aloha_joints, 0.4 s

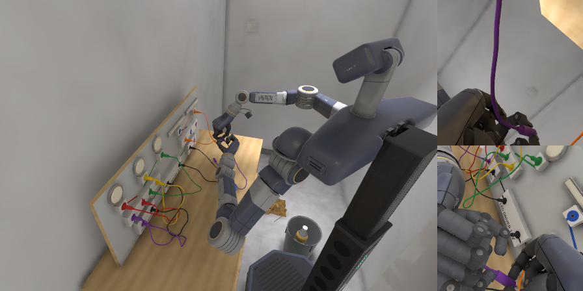R joints -2 89 -93 48 114 -57 -45, 565 135 191, 5 0 -100, 6 100 0, 1, tips 17 35 106, 18 57 108, 6 45 62, -10 43 56, -22 42 51. L joints 84 46 -113 103 10 18 -65, 536 140 217, 98 -6 19, 6 100 0, 11, tips 17 -28 107, 18 -66 108, 6 -43 75, -10 -40 66, -22 -39 60. Torso joints 636. Base. Camera -244 697 878, 67 -45 -59, -55 -84 2
[1.462, 0.807, -1.967, 1.799, 0.179, 0.316, -1.134, 0.12, 0.017, -0.028, 0.107, 0.018, -0.066, 0.108, 0.006, -0.043, 0.075, -0.010, -0.040, 0.066, -0.022, -0.039, 0.060, -0.029, 1.557, -1.616, 0.836, 1.998, -0.998, -0.793, 0.01, 0.017, 0.035, 0.106, 0.018, 0.057, 0.108, 0.006, 0.045, 0.062, -0.010, 0.043, 0.056, -0.022, 0.042, 0.051, 0.636, 0.000, 0.000, 0.000]

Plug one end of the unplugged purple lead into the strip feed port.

[1.455, 0.795, -1.965, 1.800, 0.175, 0.307, -1.139, 0.12, 0.017, -0.028, 0.107, 0.018, -0.066, 0.108, 0.006, -0.043, 0.075, -0.010, -0.040, 0.066, -0.022, -0.039, 0.060, -0.028, 1.558, -1.617, 0.838, 1.997, -0.997, -0.791, 0.00, 0.018, 0.040, 0.105, 0.020, 0.052, 0.106, 0.006, 0.045, 0.063, -0.010, 0.044, 0.056, -0.021, 0.041, 0.051, 0.636, 0.000, 0.000, 0.000]
